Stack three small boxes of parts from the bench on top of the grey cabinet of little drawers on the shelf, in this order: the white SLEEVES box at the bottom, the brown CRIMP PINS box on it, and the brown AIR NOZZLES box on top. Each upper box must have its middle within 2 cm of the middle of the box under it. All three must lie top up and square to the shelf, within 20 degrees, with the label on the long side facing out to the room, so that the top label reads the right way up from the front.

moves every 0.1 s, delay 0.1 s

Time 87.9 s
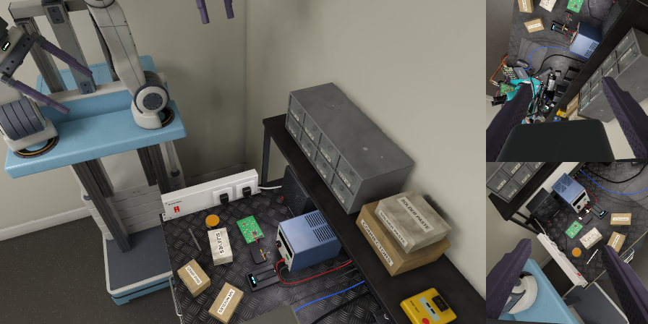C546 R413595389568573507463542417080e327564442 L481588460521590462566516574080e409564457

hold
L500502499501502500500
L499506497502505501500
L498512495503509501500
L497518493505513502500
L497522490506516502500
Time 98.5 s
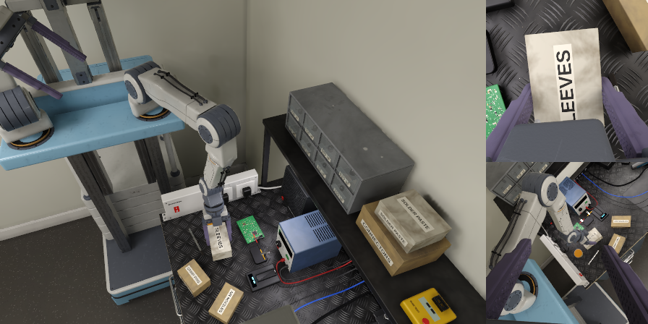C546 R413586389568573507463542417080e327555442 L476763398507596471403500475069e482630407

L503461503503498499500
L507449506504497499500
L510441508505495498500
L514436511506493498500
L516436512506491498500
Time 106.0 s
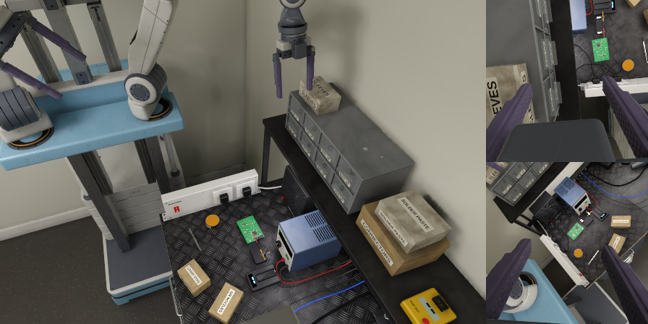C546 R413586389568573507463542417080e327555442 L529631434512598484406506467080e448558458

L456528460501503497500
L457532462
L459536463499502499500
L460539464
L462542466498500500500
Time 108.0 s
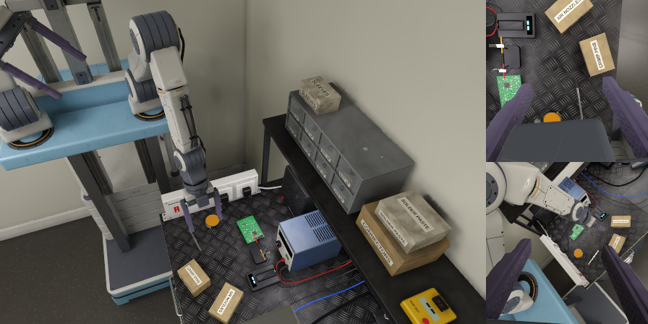C546 R413586389568573507463542417080e327555442 L467714380510598483412501453080e451583407

L477557480498493499500
L479559482497492499500
L482561483496492498500
L484561485496492498500
L488558489495492497500
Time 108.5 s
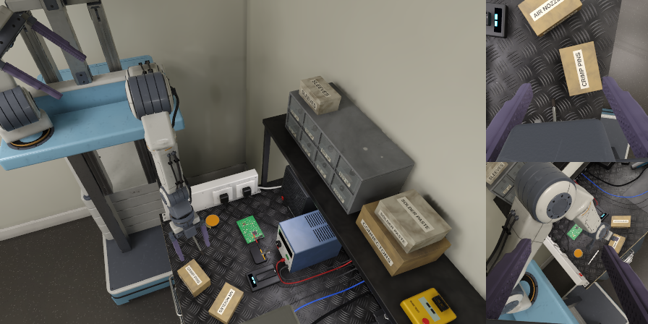C546 R413586389568573507463542417080e327555442 L458741371515597481418501443080e446609389

L491554492495493498500
L495546495496494498500
L497537496497496498500
L499527498497497498500
L499518499
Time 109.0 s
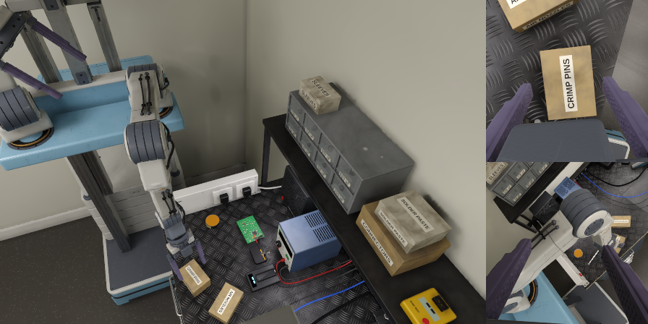C546 R413586389568573507463542417080e327555442 L455762368520595477424501435080e442629383

L500510500
hold
hold
hold
hold
L500502500
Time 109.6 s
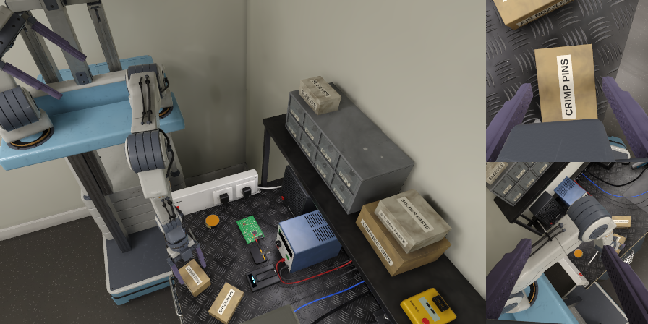C546 R413586389568573507463542417080e327555442 L455766368521595476424500435080e442632383

L501504500
L501506500
L501506500
L500506500
L500506500
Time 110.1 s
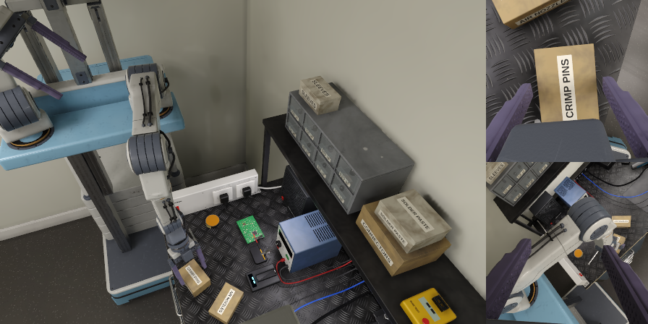C546 R413586389568573507463542417080e327555442 L455768368521595476424500435080e442634383

L500506500
L500506500
L500506500
L500506500
L500506500
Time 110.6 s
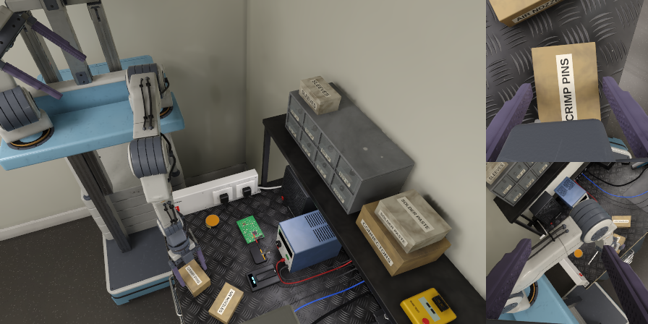C546 R413586389568573507463542417080e327555442 L455771368521595476424500435080e442637383

L500506500
L500506500
L500507500
L500507500
L500506500
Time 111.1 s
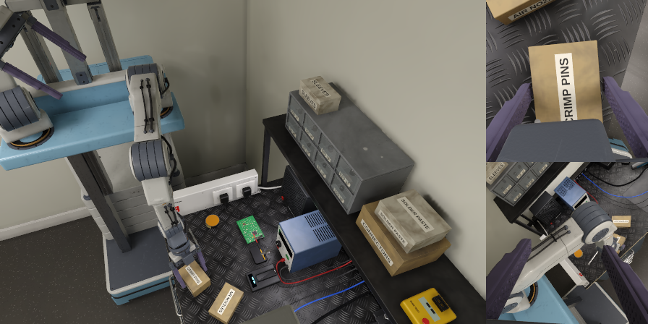C546 R413586389568573507463542417080e327555442 L455774368521595476424500435080e442640383

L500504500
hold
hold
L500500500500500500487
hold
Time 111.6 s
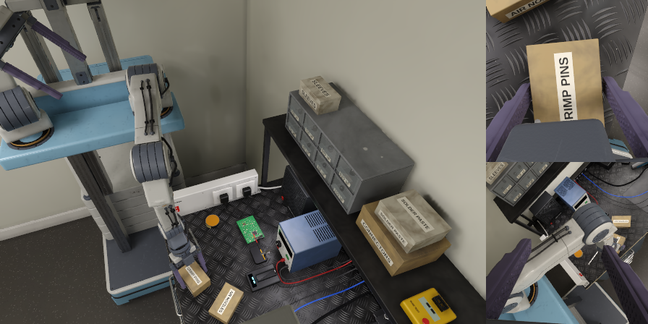C546 R413586389568573507463542417080e327555442 L455775368521595476424500435078e442641383

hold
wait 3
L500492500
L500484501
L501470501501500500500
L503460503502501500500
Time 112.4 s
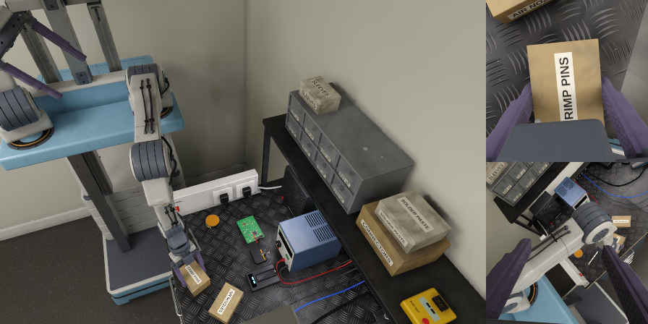C546 R413586389568573507463542417080e327555442 L455772368521595476424500435069e442636383

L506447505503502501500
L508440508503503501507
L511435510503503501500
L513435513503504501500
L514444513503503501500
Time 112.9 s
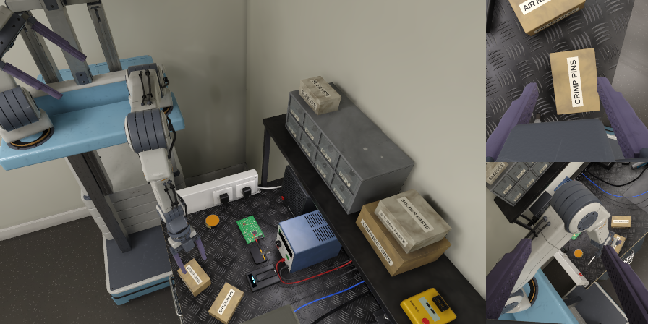C546 R413586389568573507463542417080e327555442 L458747371519596479422502437067e446609389

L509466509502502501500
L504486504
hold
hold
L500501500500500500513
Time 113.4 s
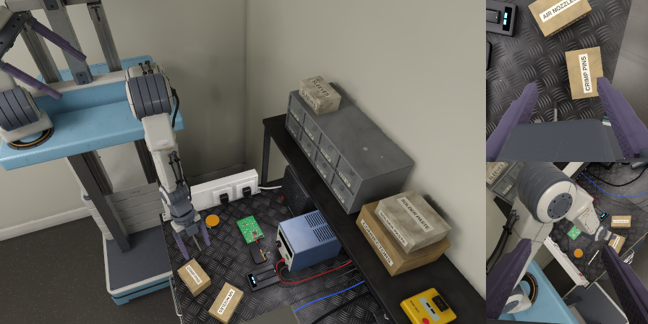C546 R413586389568573507463542417080e327555442 L461735374517596480420502440067e448601393

L498508498499503499500
L496518496498506499500
L492531493497506499500
L489542491496504499500
L487548490496498500500
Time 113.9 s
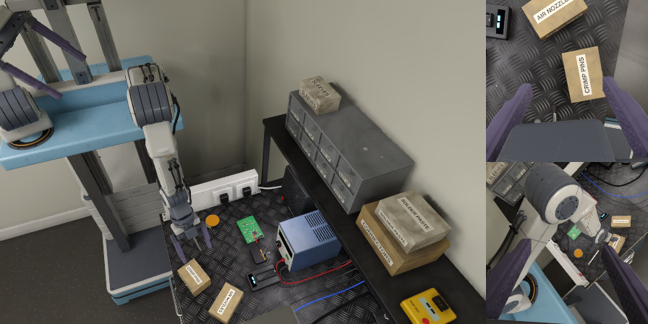C546 R413586389568573507463542417080e327555442 L460743372517596477417502444080e447610389

L488549491497492500500
L491543492498490500500
L494536495499490499500
L497526497
L498518499
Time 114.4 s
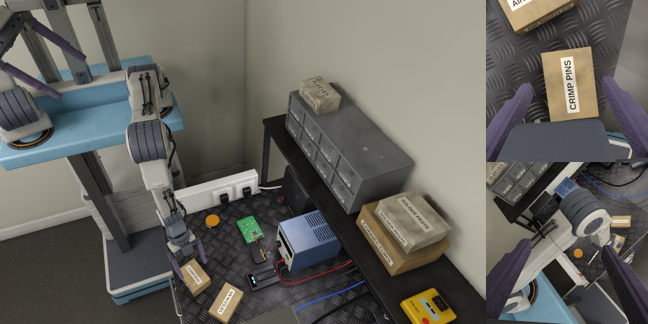C546 R413586389568573507463542417080e327555442 L455762369521595476424500435080e442629383

L499510500
hold
L500501500
hold
hold
L500501500
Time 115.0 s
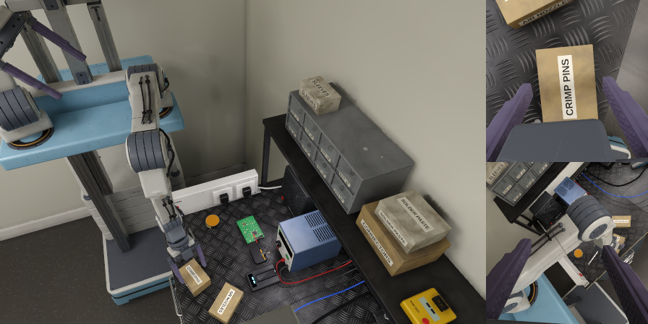C546 R413586389568573507463542417080e327555442 L455766369521595476424500435080e442632383

L500503500
L500505500
L500506500
L501506499
L501506499
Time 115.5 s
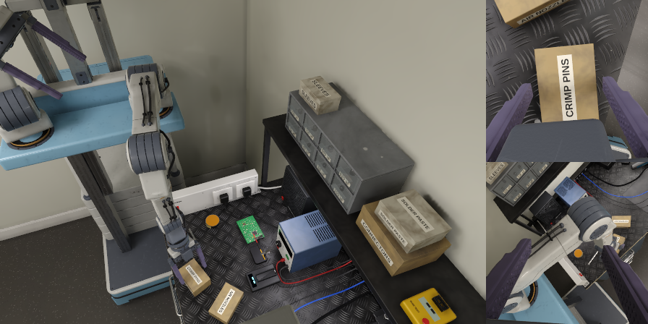C546 R413586389568573507463542417080e327555442 L455768368521595476424500435080e442634383

L501507500
L500507501
L500506500
L500506500
L500506500
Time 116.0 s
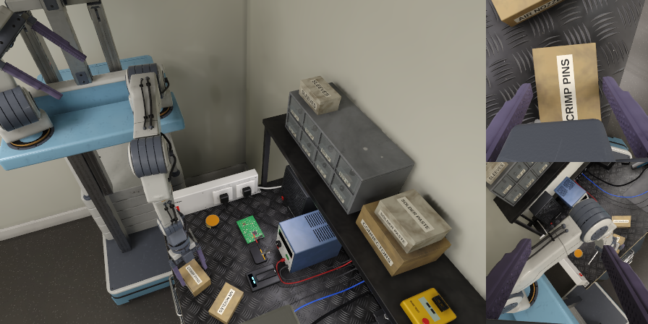C546 R413586389568573507463542417080e327555442 L455771368521595476424500435080e442637383

L500506500
L500506500
L500506500
L500507500
L500507500
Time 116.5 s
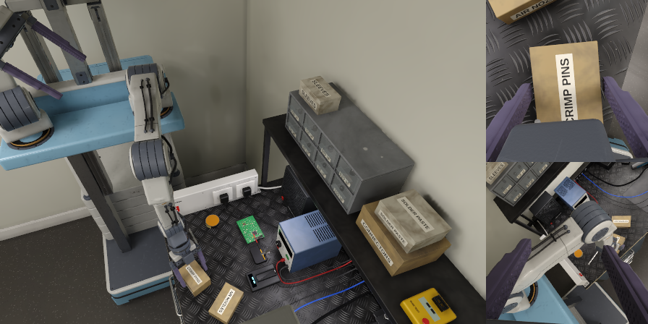C546 R413586389568573507463542417080e327555442 L455774368521595476424500435080e442640383

hold
L499503500
hold
L500500500500500500487
hold
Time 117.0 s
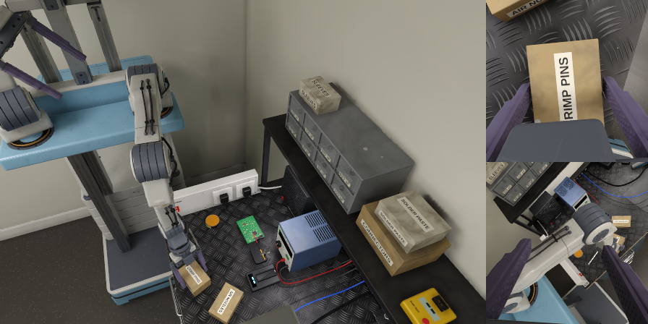C546 R413586389568573507463542417080e327555442 L455775368521595476424500435069e442641383

hold
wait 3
L500493500
L500484500
L501471501501500500500
L502459503502501500500
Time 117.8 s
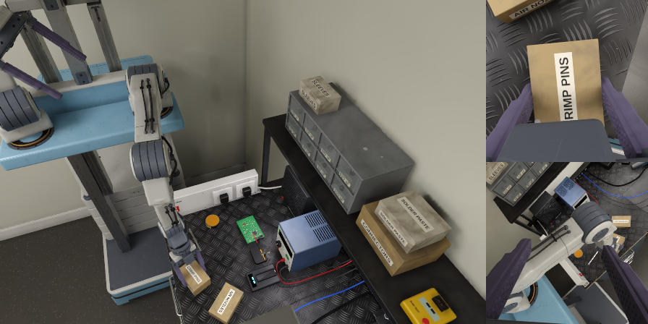C546 R413586389568573507463542417080e327555442 L455772368521595476424500435069e442636383

L505447505503502501500
L508439508503503501500
L511435510503504501500
L514435513503504501500
L516436515503504502500
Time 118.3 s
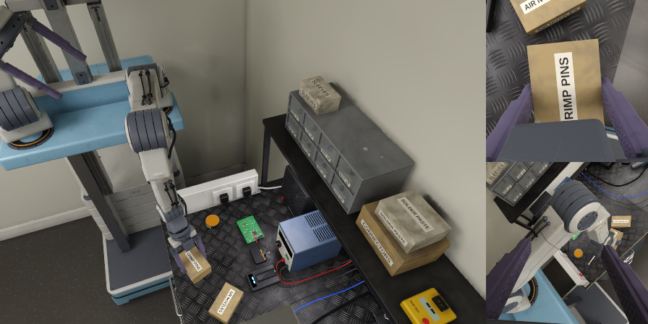C546 R413586389568573507463542417080e327555442 L458747371519596479422502438069e446609389

L519437517503504502500
L521437518502505502500
L522438519501505502500
L523439521501504501500
L524441522501504501500
